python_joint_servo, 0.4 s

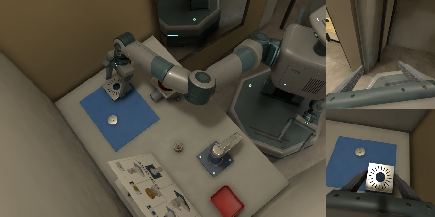R joints 118 15 84 92 87 83 -80, 448 -763 873, 36 -21 -91, -49 -87 0, 99. L joints -45 24 -38 120 -75 -31 -89, 233 110 350, 84 -21 -50, -11 -97 23, 128. Torso joints 401. Base. Camera 900 -233 2150, -31 -21 -93, -39 92 -7
right.servo_j([2.059, 0.253, 1.466, 1.607, 1.519, 1.442, -1.397])
right.gripper.move(0.099)
left.servo_j([-0.781, 0.419, -0.661, 2.093, -1.302, -0.549, -1.555])
left.gripper.move(0.128)
torso.move(0.401)
base.move(0.000, 0.000, 0.000)

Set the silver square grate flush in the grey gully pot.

right.servo_j([2.141, 0.149, 1.363, 1.681, 1.415, 1.523, -1.389])
right.gripper.move(0.090)
